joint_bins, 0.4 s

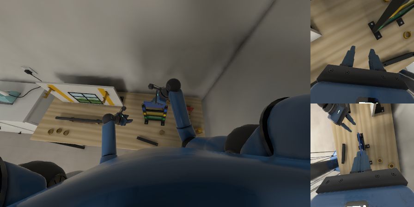R joints -9 4 118 27 -108 125, 455 -58 331, 13 46 -88, 97 -25 1, 3. L joints 4 -7 94 27 -72 116, 449 146 132, 29 -41 -87, -82 -57 0, 42. Torso joints 842. Base. Camera 94 -10 989, 47 -8 -88, -16 -99 0

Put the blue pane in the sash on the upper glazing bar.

128 119 109 125 154 115 0 128 128 128 128 128 128 114 128 128 128 128
